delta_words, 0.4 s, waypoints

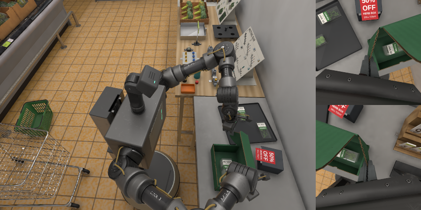R 340 919 217, 28 95 12, 46 -3 -89, 2. L 361 921 504, 26 95 -15, -58 3 -81, 2. Base. Camera 1961, -4 79 61, 100 5 0

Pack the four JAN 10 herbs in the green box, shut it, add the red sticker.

R left 12 down 5 away 32 tipaway 2 cw 27 tipright 3 close 2 L left 17 down 4 near 29 tipnear 2 ccw 27 tipright 3 close 2 B500500500
